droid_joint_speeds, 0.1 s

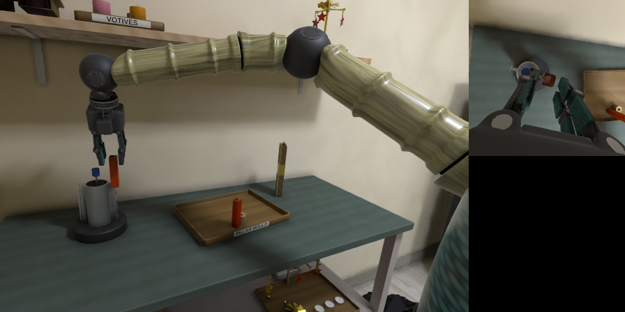R joints 121 5 57 68 111 76 85, 924 62 241, 28 -17 -94, -53 -85 -1, 37. Torso joints 632. Base. Camera 205 369 453, 63 -73 -27, -74 -67 5

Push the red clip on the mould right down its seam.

[0.03, 0.00, 0.04, 0.01, -0.05, 0.06, -0.43, 0.67, 0.000, 0.000, 0.000, 0.00]
